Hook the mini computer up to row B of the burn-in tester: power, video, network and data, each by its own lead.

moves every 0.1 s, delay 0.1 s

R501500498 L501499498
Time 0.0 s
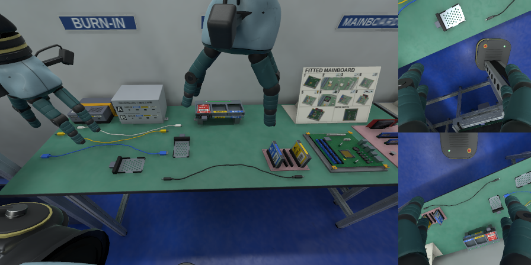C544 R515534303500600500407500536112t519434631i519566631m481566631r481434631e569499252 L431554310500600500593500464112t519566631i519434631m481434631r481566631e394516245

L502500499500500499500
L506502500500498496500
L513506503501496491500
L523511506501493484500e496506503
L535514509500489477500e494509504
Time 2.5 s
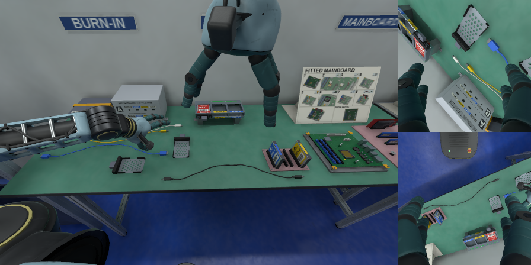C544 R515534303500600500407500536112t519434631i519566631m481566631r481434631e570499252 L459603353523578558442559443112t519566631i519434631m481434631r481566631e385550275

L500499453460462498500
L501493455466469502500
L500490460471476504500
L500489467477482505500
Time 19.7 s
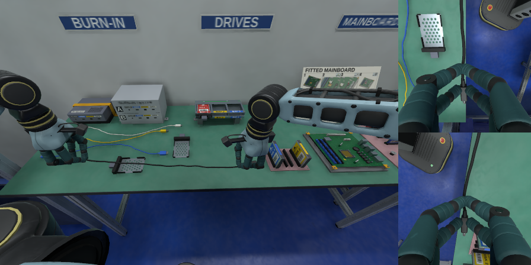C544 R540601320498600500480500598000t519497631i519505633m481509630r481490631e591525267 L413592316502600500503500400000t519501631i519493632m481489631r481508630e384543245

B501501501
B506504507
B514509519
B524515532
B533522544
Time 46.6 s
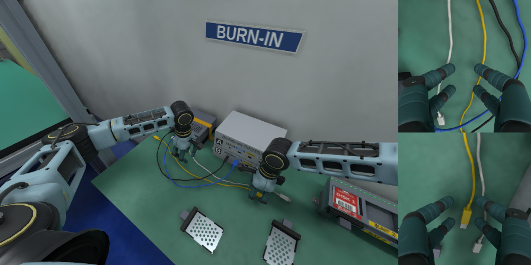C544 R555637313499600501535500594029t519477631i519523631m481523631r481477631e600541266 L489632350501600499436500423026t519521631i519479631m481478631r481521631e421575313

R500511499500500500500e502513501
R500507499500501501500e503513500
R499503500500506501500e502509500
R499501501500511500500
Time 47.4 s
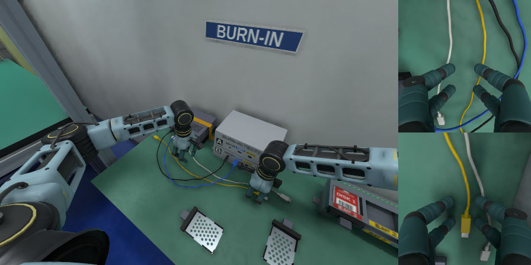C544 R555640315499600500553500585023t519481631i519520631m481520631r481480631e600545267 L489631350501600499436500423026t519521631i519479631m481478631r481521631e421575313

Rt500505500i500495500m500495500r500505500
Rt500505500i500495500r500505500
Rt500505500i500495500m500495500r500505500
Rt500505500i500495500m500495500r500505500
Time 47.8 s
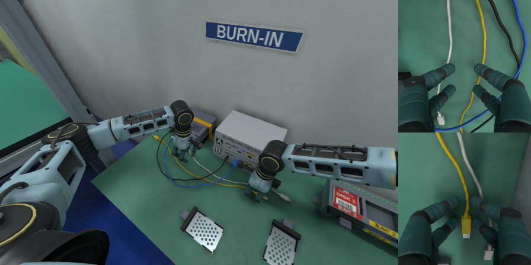C544 R555640315499600501555500583011t519487631i519514631m481517631r481484631e600545267 L489631351501600499436500423026t519521631i519479631m481478631r481521631e422575313

Rt500505500i500495500m500495500r500505500
Rt500505500i500495500m500495500r500505500
Rt500505500i500495500m500499500r500501500
Rt500505500i500495500
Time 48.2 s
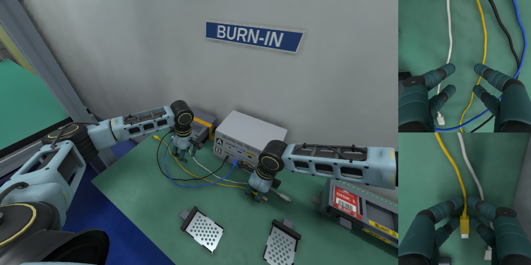C544 R555640315499600500555500583001t519492631i519510631m481514632r481485632e600545267 L489631351501600499436500423026t519521631i519479631m481478631r481521631e422575313

Rt500505500i500494500
Rt500506499i500493499
Rt500506499i500493499
Rt500509496i500487494m500489496r500512496
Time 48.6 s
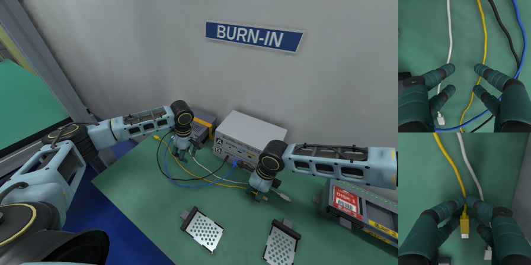C544 R555640315499600501555500583000t519494633i519508633m481515631r481485632e600545267 L489631351501600499436500423026t519521631i519479631m481478631r481521631e422575313

Rt500524485i500466477m500467481r500534481
Rt500535472i500453454m500453461r500547460
Rt500537468i500451446m500451453r500549452
hold
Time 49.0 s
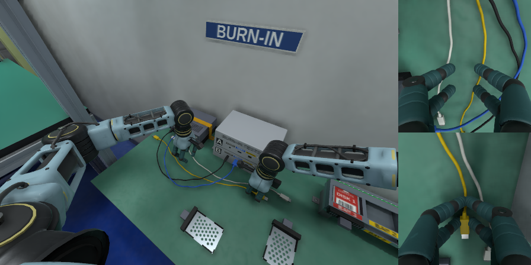C544 R555640315499600501555500583000t519497631i519507632m481512631r481488631e600545267 L489631351501600499436500423026t519521631i519479631m481478631r481521631e422575313

Ri500452447
hold
R500498497
R500490493
R502480485
R507471476499500501500
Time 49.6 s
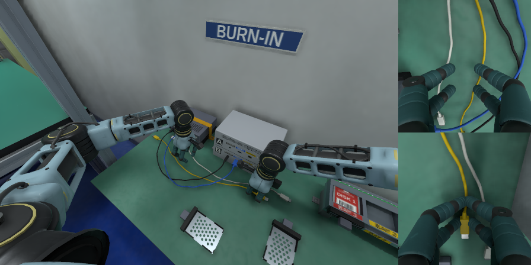C544 R555639314499600501555500583000t519497631i519506632m481512631r481488631e601545266 L489631350501600499436500423026t519521631i519479631m481478631r481521631e421575313

R516468463497500501500e525477472
R527468452496501502500e533478460
R536473443495501502500e542490447
R541479439495501503500e545501436
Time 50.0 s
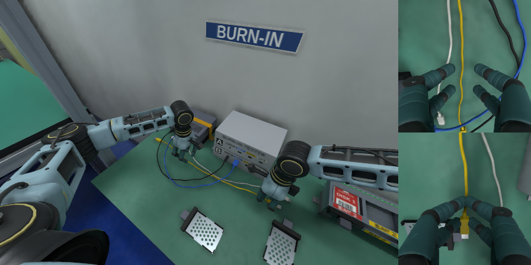C544 R560629302497600499556502583000t519497631i519506632m481512631r481488631e609538258 L489632350502600499436500423026t519521631i519479631m481478631r481521631e422575313

R544487438494500502500e544518430
R545493438494500502500e539526423
R543498443494500502500e529530426
R537502450e518529434
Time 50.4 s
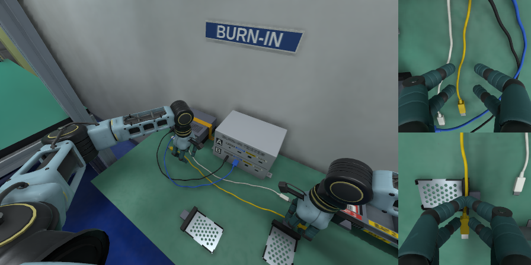C544 R575624282494600494556508583000t519498630i519506632m481512631r481488631e624541235 L489631351501600499436500423026t519521631i519479631m481478631r481521631e421575313

R529505461e510524447
R521507473e504518464
R513507483498500499500
R506505491
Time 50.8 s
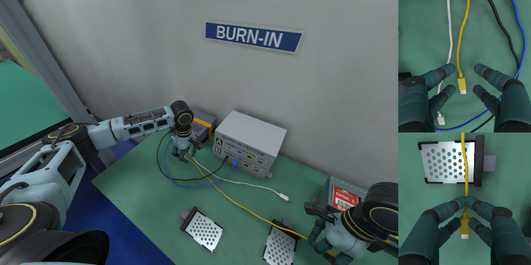C544 R584625270493599492556511582000t519498630i519506632m481512631r481488631e629549215 L489631351501600499436500423026t519521631i519479631m481478631r481521631e421575313

hold
hold
hold
hold
L500505500500502500500m500501500r500499500
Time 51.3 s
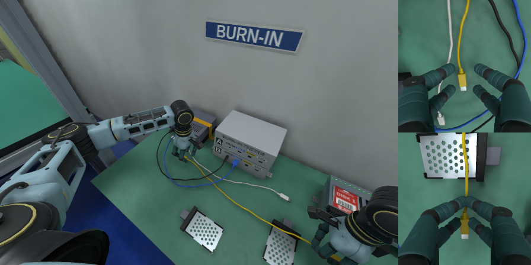C544 R585626269494599490556512582000t519498630i519506632m481512631r481488631e629550212 L489631351501600499436500423026t519521631i519479631m481478631r481521631e421575313

L500510501500505500500
L501514501500507500500
L501515501500507500500
L500516500
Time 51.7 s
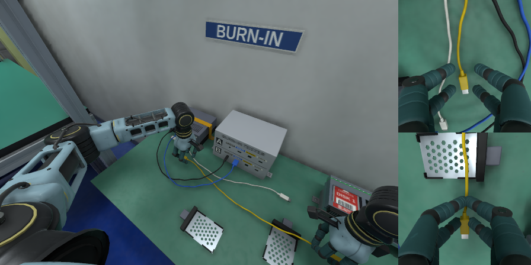C544 R585626269494599490556512582000t519498630i519506632m481512631r481488631e629550212 L489635351501600499431500427026t519521631i519479631m481479631r481520631e422576313

L500515499
L500512499500501500500
L500507499500499500500
L501503499500495500500
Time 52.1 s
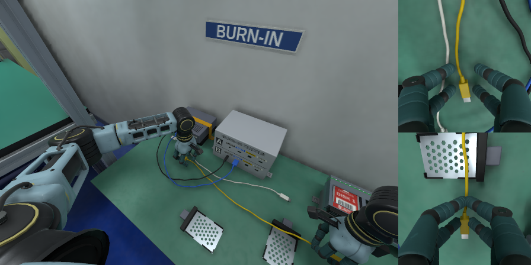C544 R585626269494599490556512582000t519498630i519506632m481512631r481488631e629550212 L489639351501600499430500429026t519521631i519479631m481479631r481520631e423577313

L502501499500490500500
L503500500500486500500
L503500500500484500500t500495500i500505500m500505500r500495500
L502501500500488500500
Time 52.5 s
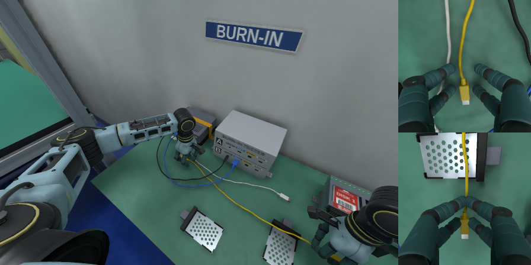C544 R585626269494599490556512582000t519498630i519506632m481512631r481488631e629550212 L490640351501600499438500421025t519521631i519480631m481479631r481520631e424578313

L501502499501493500500t500494500i500504500m500505500r500495500
Lt500494500i500505500m500505500r500495500
Lt500495500m500505500r500495500
Lt500494500i500504500m500505500r500495500
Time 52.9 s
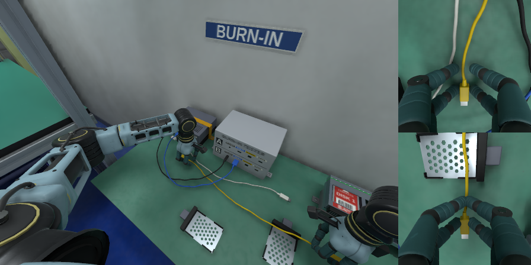C544 R585626269494599490556512582000t519498630i519506632m481512631r481488631e629550213 L491640352501600499445500416011t519513631i519486631m481485631r481515631e424579313

Lt500494500i500505500m500500499r500499500
Lt500494500m500500499
Lt500495499i500505500
Lt500494500i500505500
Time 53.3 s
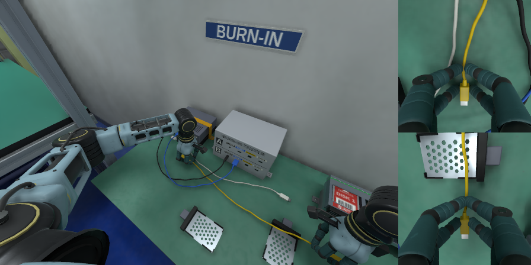C544 R586626269494599490556512582000t519498630i519506632m481512631r481488631e629550213 L491640352501600499445500416000t519506631i519490631m481485631r481515631e424579313

Lt500494500i500505500m500499500
Li500506499
Li500508499
L500503500
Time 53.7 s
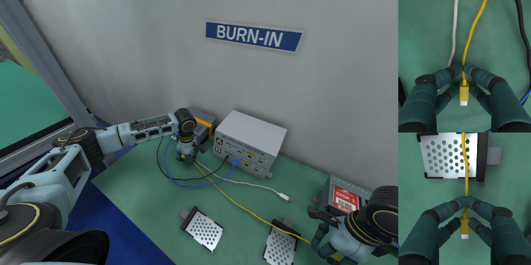C544 R586626269494599490556512582000t519498630i519506632m481512631r481488631e629550213 L491640352501600499445500416000t519505633i519491633m481484631r481514631e424579313

Li500509498
Lt500481489i500526485m500522490r500477489
Lt500468477i500542465m500540473r500459471
Lt500461465i500550444m500548455r500452453
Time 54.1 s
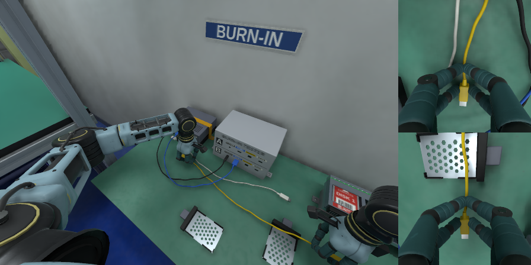C544 R586626269494599490556512582000t519498630i519506632m481512631r481488631e629550213 L491640352502600499445500416000t519504632i519492633m481486630r481512631e424579313

Lt500462466i500549446m500547456r500453454
Lt500463467
R497500502500499500500 L498500499499502501500
R492500509500497500500 L497496500499505501500
R485500516501492500500 L496492502500510500500
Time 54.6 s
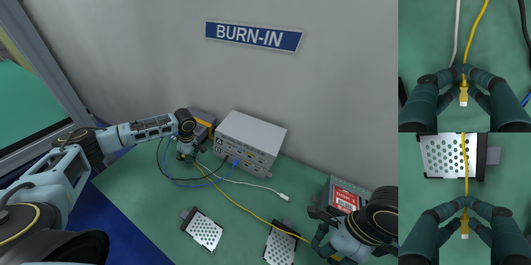C544 R585626269494599490556512582000t519498630i519506632m481512631r481488631e629550213 L491640352501600499445500416000t519502631i519493632m481487630r481511630e424579313

R478501522501486501500 L495488504500515500500
R472502526502480501500 L493485505500520500500
R467502529503475501500 L491484505500525500500e496488502
R466502531503471501500 L489485505500529500500
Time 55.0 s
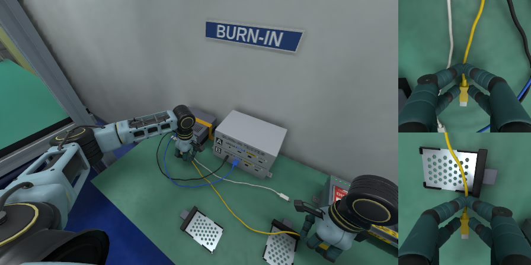C544 R578627277495599490541511591000t519498630i519506632m481512631r481488631e627548229 L489636353501600499431500428000t519502631i519493632m481487630r481511630e423576313

R466502531503469501500 L486488503500530500500
R467503530503468502500 L485491503500531500500
R468503529504467502500 L484493502500531500500
R470503528504467502500e478499538 L484495502500531500500
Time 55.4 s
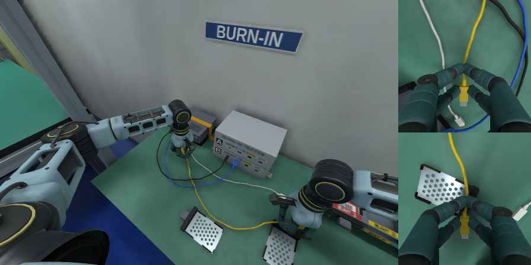C544 R568628286497600491511510599000t519498630i519506632m481512631r481488631e622547241 L485633354501600499412500452000t519502631i519493632m481487630r481511630e421574313

R471503528504467502500 L484496502500530500500
R472503528503467501500 L484497503500530500500
R472503529503468501500 L484497505500530501500
R473502531504468501500 L487498508500531501500
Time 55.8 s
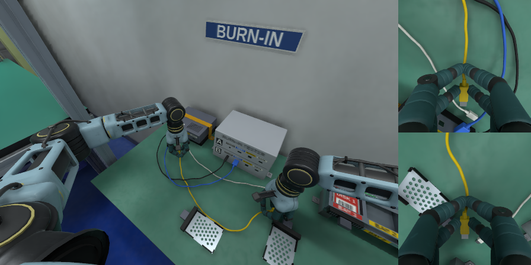C544 R557629297499600493469506595000t519498630i519507632m481512631r481488631e612547256 L479631356500600499400500490000t519502631i519493632m481487630r481511630e417572311

R473503533504468502500t499534470 L490498511500531501500
R475503535504468502500 L494499514500530500500
R475503538503469502500 L498499517500530500500
R478502539503472501500t500534471e468507525 L501499517500527500500
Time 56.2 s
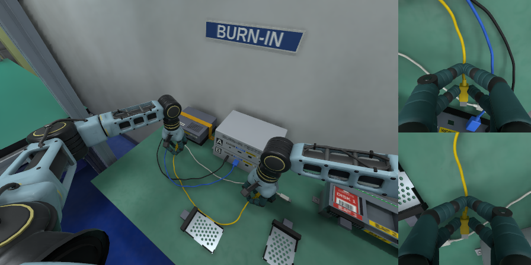C544 R548630308499600496436503577000t519498630i519507632m481512631r481488631e603550265 L476631360499600498403500525000t519502631i519493632m481487630r481511630e418571312

R482501539503476501500e470506522 L503499516500524500500e514496508
R488500534503483501500 L504499514500518500500
R493500527 L505499513501512500500
R497500518502496500500 L504499509
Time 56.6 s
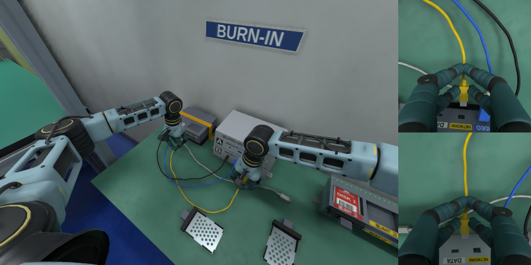C544 R543631320499600497419501559000t519498630i519507632m481512631r481488631e596552270 L477631365499600498412500548000t519502631i519493632m481487630r481511630e421570313

L503499505501503500500
hold
hold
hold
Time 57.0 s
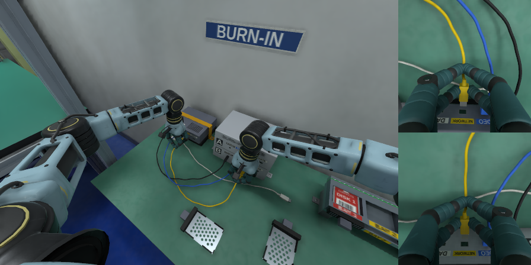C544 R542631325499600498417500556000t519498630i519507632m481512631r481488631e592553272 L478631367499600498415500553000t519502631i519493632m481487630r481511630e423570315

hold
R502499501 L502499500
R503499502 L503499502
R504499503 L504498504
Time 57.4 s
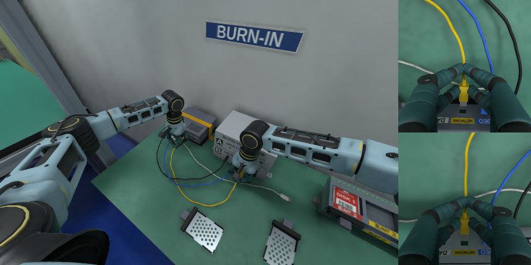C544 R542631325499600499417500556000t519498630i519507632m481512631r481488631e593553272 L478631368499600498415500553000t519502631i519493632m481487630r481511630e423570315

R505499503 L505498505500501500500
R505500504 L505498505
R505500504 L505499505
R505500505500499500500 L505499504
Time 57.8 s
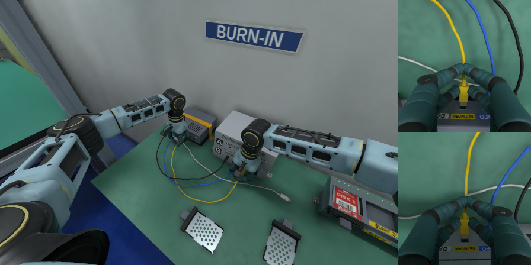C544 R543631327499600499417500556000t519498630i519507632m481512631r481488631e592553272 L479631370499600498416500554000t519502631i519493632m481487630r481511630e426571316

R505499505 L504499505
R505499505 L504499504
R505499505 L505499505
R505500506 L505499505
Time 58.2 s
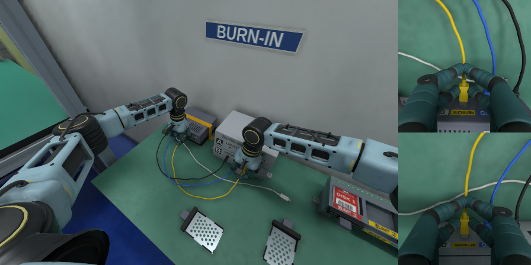C544 R544631329499600498417500556000t519498630i519507632m481512631r481488631e592554273 L480631372499600498416500554000t519502631i519493632m481487630r481511630e428571317

R506500507 L506499507
R507500507 L507499507
R507500508 L507499507
R508500509 L507500508501500500500
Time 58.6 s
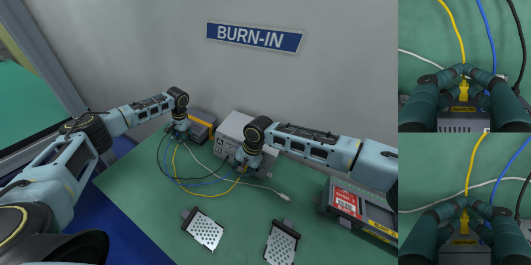C543 R546631331499600498417500555000t519498630i519507632m481512631r481488631e592555274 L482631374499600498416500554000t519502631i519493632m481487630r481511630e432571319

R508501511 L508500510
R508501511 L509500510
L507500508
hold
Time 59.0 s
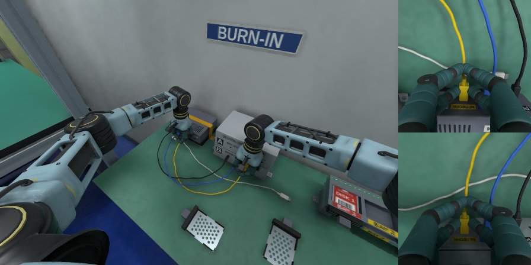C543 R547631333499600498417500555000t519498630i519507632m481511631r481488631e592556275 L483631376498600498416500554000t519502631i519493632m481487630r481511630e435571320

hold
hold
R503500503t500532473i500452450m500454456r500548455 L503499502t500465469i500547449m500546459r500454456
R500500499t500520485i500464470m500464474r500537473 L499499498t500477483i500536470m500535476r500465475
R499500498t500498498i500491493m500489494r500512494 L499499498t500501496i500508492m500512495r500490494
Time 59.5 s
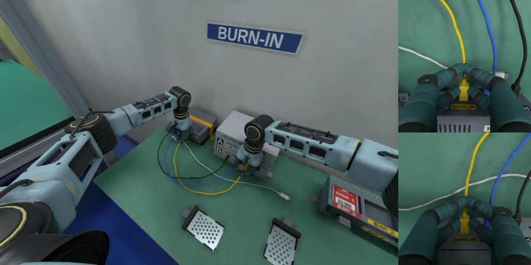C543 R547631333499600498417500555000t519498630i519507632m481512631r481488631e592556275 L483631376498600498416500554000t519502631i519493632m481487630r481511630e435571320

Rt500484501i500511499m500506500r500495500 L500499498t500515500i500489499m500495501r500506500
Ri500514500m500507500r500494500 Lt500516500i500487500m500494501r500508500
Rt500489502i500515501m500507501r500494500 Li500485501m500494501r500507500
Ri500507501 Lt500505501i500493501r500504501
